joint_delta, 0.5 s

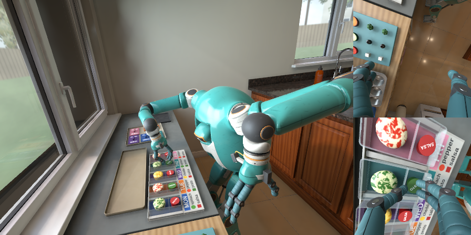R joints 94 46 -68 114 95 -93 -97, 359 -59 55, -25 -1 -97, -97 -9 25, 16, tips 0 -17 145, 12 16 147, -12 16 147. L joints 90 143 -73 130 -66 79 -168, 252 483 192, -1 2 -100, -100 -5 1, 126, tips 0 83 141, 12 -82 142, -12 -82 142. Torso joints 408. Base. Camera 551 765 604, -30 -89 -34, -93 35 -9

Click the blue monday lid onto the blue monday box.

R522506521506532480509501t500500500i500500500m500500500 Lt500500501i500499500m500499500 B500500500
